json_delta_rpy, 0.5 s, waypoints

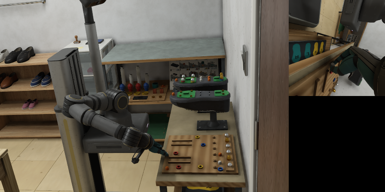R 316 -243 24, 76 15 -63, -32 93 -17, 3, tips 13 27 104, 14 48 106, 6 37 55. Base. Camera 515 -1448 790, -20 90 -38, 98 17 -11

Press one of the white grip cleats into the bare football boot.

{"arm": {"position": {"x": 15.1, "y": 8.3, "z": 26.1}, "rotation": {"roll": 1.4, "pitch": 19.3, "yaw": -8.8}, "grip": 0.00, "thumb": {"thumb_x": 0.3, "thumb_y": 5.6, "thumb_z": -1.1}, "index": {"index_x": 0.9, "index_y": -6.1, "index_z": -2.0}, "middle": {"middle_x": -0.1, "middle_y": 0.0, "middle_z": -0.2}}, "base": {"forward": 0.0, "left": 0.1, "turn_left": 0.0}}
